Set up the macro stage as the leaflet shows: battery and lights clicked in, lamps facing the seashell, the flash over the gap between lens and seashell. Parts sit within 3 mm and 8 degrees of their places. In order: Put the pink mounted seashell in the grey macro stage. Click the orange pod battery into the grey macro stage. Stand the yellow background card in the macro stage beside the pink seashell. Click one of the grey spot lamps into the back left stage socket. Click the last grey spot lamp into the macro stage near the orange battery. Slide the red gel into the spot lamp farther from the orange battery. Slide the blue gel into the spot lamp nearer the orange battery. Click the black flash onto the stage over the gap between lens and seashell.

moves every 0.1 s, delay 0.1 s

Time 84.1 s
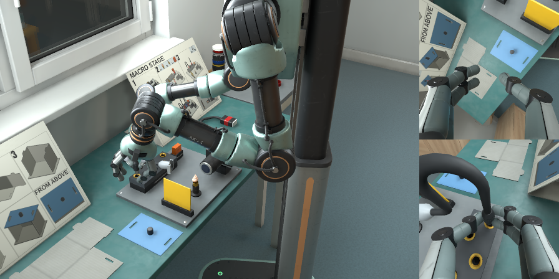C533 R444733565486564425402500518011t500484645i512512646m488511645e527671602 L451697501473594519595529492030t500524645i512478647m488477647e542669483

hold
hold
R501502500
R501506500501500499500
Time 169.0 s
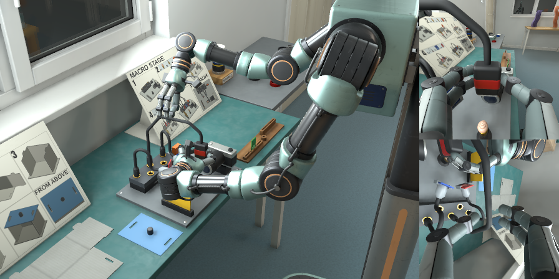C533 R470693573473571435473429434030t500476646i512523646m488523647e561658586 L497717558533518593594505466034t500523645i512471646m488473647e547677476

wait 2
Rt500505500i500496500m500494499
hold
Rt500505500i500496500m500494500
Rt500505500i500496500m500495500
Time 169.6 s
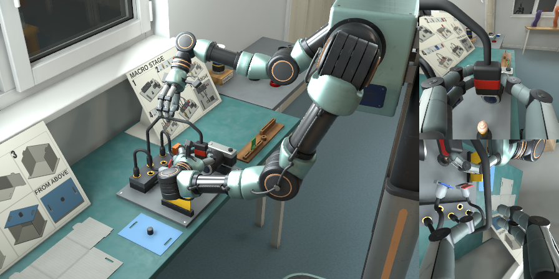C533 R470693573473571435473429434022t500480645i512520646m488519646e561658586 L497717558533518593594505466034t500523645i512471646m488473647e547677476

Rt500505500i500496500m500496500
Rt500505500i500496500m500495500 Lt500477492m500529488
Rt500505500i500496500m500495500
Rt500505500i500496500m500495500
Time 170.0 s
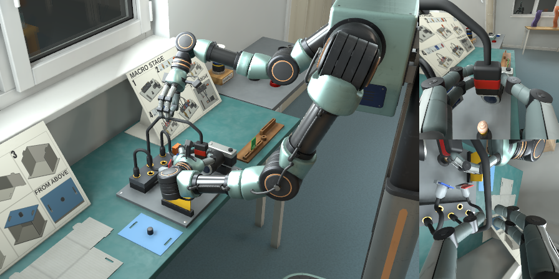C533 R470693573473571435473429434012t500486645i512516646m488514647e561658586 L497717558533518593594505466034t500524645i512472646m488473647e547677476

Rt500505500i500496500m500495500
Rt500501500i500496500m500499500
R501501500i500495500 L501500500
R501504500t500506498i500497499m500494498 L501501500499499501500
R501507500t500516493i500491496m500487495 L501502500
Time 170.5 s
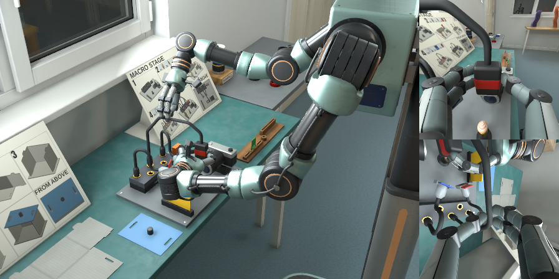C533 R470693573473571435474429434007t500488646i512512647m488512647e561658586 L497717558533518593594505466034t500524645i512472646m488473647e546677476

R502508500t500525487i500484492m500480491 L501502500
R502508500t500525485i500480490m500477489 L501501500
L501501499500500500500
Rt500522487i500479490
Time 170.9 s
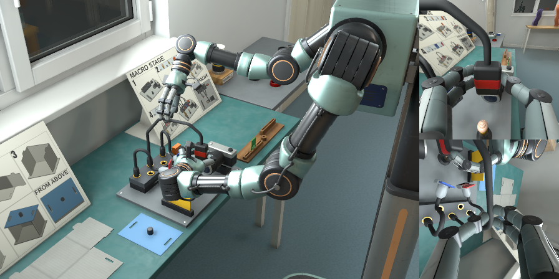C533 R470695573473570435474429435003t500492645i512512646m488512647e561658587 L497718559532519593594505466034t500523645i512472646m488473647e546677476

hold
hold
Lt500488496i500506498m500515495
Lt500501500i500501500m500501500
Lt500502500i500499500m500499500
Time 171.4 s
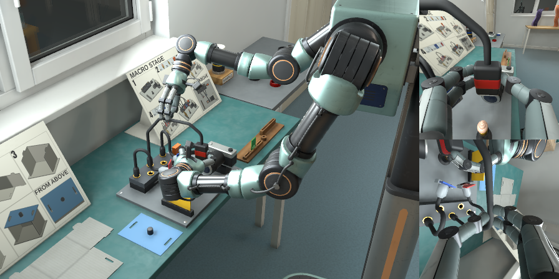C533 R470695573472570434474429435003t500492644i512512646m488512647e561658587 L497718559532518593594505466035t500524645i512471646m488473647e546677476

L500500498500500500500t500503500i500498500m500498500
Lt500503500i500497500m500497500
Lt500510500i500492500m500493500
Lt500513500i500488500m500489499
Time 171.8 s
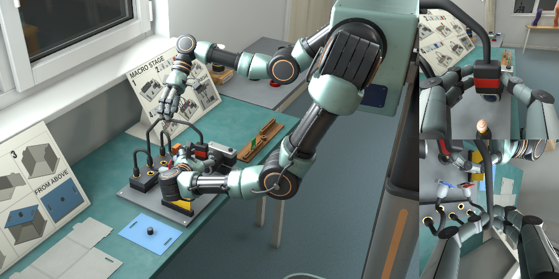C533 R470695573472570434474429435003t500492644i512512646m488512647e561658587 L497718558533519593594505466042t500527645i512468646m488469647e546677476

L500499500i500492500m500492499
Li500498500m500496500
Lt500503500
R501504497 L498498494
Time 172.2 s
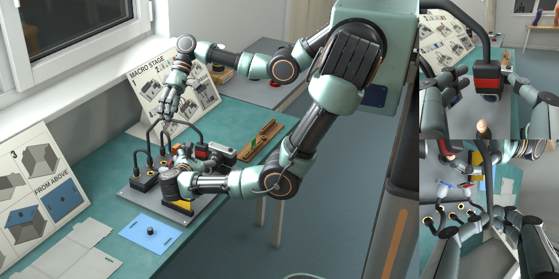C533 R470695573472570434474429435003t500492644i512512646m488512647e561658587 L497718558532519593594505466062t500539645i512460646m488461646e546677476

R501500497 L495495484
R501497497 L492489476
R501495496 L492481474
R501495496 L492477471
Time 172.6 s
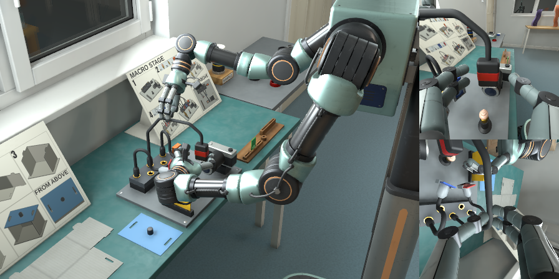C533 R470694573473571435473429434003t500491645i512511646m488511647e561658587 L494715551532519593594505466062t500540645i512461646m488461647e546678472

L491476467
L490476466
L491479469
Ri500483491 L494485479
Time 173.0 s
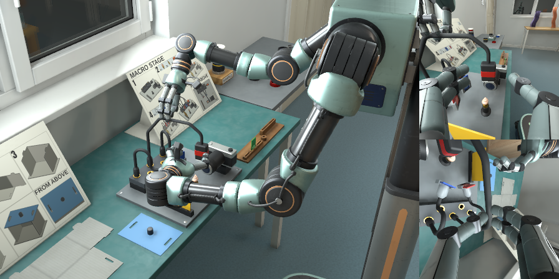C533 R470694573473571435473430434003t500490645i512510646m488510647e561659587 L489705538532519593594505466062t500540645i512461646m488461647e545677461

L498493490
L501498498
hold
hold
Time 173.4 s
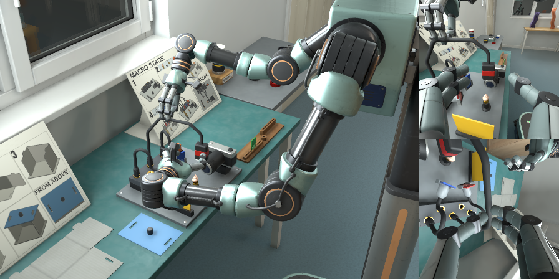C533 R470694573473571435473430434003t500490645i512510646m488509647e561659587 L488703534532519593594505466062t500540645i512461646m488461647e544676456

hold
Rt500519491i500487494m500484493
Rt500507497i500495498m500494498
Rt500499500i500501500m500501500
Rt500498500i500502500m500502500
Rt500498500i500504500m500504500
Rt500497499i500505500m500505500
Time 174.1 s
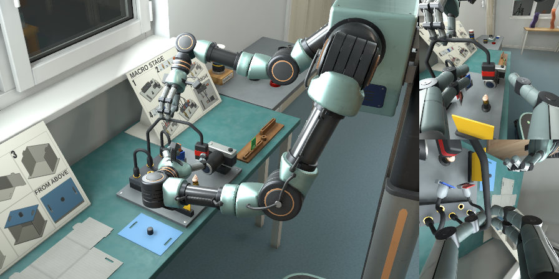C533 R470694573473571435473430434008t500486646i512511646m488511647e561658586 L488703534532518593594505466062t500540645i512461646m488461647e544676457

Rt500490499i500511501m500512500
Rt500489499
hold
Rt500497500
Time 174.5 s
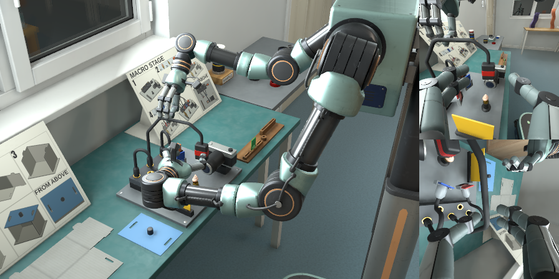C533 R470694572473571435473430434028t500476645i512521647m488521647e561658586 L488703534532518593594505466062t500540645i512461646m488461647e544676457

R502497502
R504491507
R506484512
R507480513
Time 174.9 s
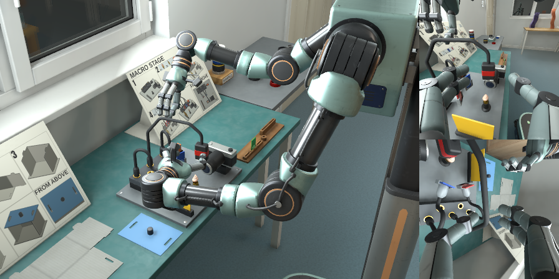C533 R470691574473571435474429434031t500475645i512522647m488523647e561658587 L488703534532518593594505466062t500540645i512461646m488461647e544676457

R507476513
R507471515
R508467518
R509465520
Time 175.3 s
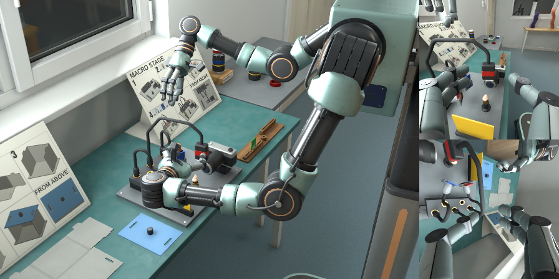C533 R473680581473571435473430434031t500475645i512522647m488523647e562658591 L488703534532518593594505466062t500540645i512461646m488461647e544676457

R509466519
R508470516
R507476514
R504486507
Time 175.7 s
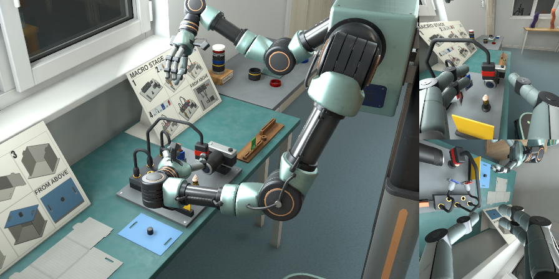C533 R476667588473571435473430434031t500475645i512522647m488523647e561655598 L488703534532518593594505466062t500540645i512461646m488461647e544676457

hold
hold
hold
R501499500
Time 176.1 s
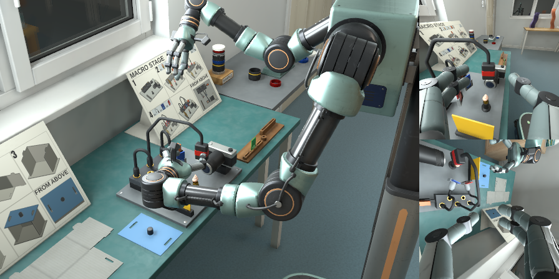C533 R477665589473571435473430434031t500475645i512522647m488523647e561654599 L488703534532518593594505466062t500540645i512461646m488461647e544676457

hold
hold
hold
hold
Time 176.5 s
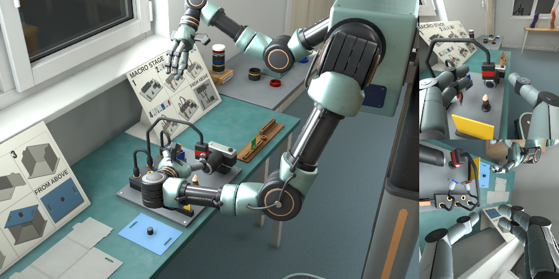C533 R477665590473571435473429434031t500475645i512522647m488523647e560654599 L488703534532518593594505466062t500540645i512461646m488461647e544676457

hold
hold
hold
hold
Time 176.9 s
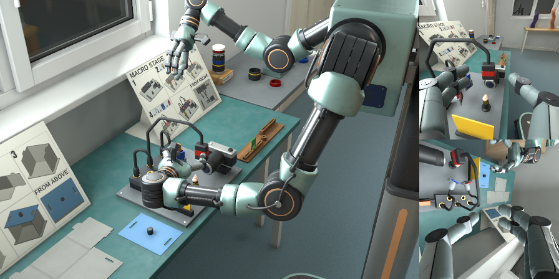C533 R477665590473571435473429434031t500475645i512522647m488523647e560654599 L488703534532518593594505466062t500540645i512461646m488461647e544676457

done
